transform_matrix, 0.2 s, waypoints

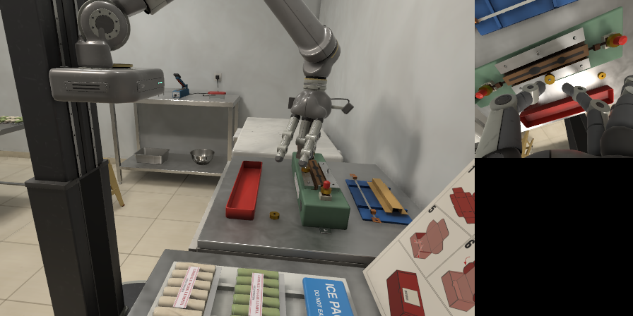R 610 1 123, -3 -5 -100, -40 -91 6, 31, tips 0 -28 176, 30 125 157, 0 26 178, -30 125 157. Base. Camera 499 -794 366, -10 94 -32, 99 11 3
matrix: 0.914 -0.405 -0.027 0.610 -0.406 -0.913 -0.050 0.001 -0.004 0.056 -0.998 0.123; gripper: 0.031; thumb: 0.000 -0.028 0.176; index: 0.030 0.125 0.157; middle: 0.000 0.026 0.178; ring: -0.030 0.125 0.157
base: 0.000 0.000 0.000

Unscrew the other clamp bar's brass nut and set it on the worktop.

matrix: 0.895 -0.445 -0.021 0.614 -0.445 -0.894 -0.052 0.007 0.004 0.056 -0.998 0.118; gripper: 0.030; thumb: 0.000 -0.028 0.175
base: 0.000 0.000 0.001
